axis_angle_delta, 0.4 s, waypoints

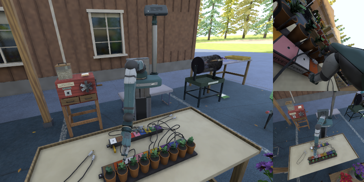R 719 -209 69, 31 -31 -90, 94 -3 34, 46, tips 15 5 121, 15 89 123, 7 43 74. Base. Camera 1317 -181 712, -93 10 -37, 13 99 -5

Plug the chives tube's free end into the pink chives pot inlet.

position: 1.4 -1.1 -3.5; rotation: -0.13 -0.05 -0.99 0.6; gripper: 4.6; thumb: 0.0 0.0 0.0; index: 0.0 0.0 0.0; middle: 0.0 0.0 0.0
base: 0.0 0.0 0.0
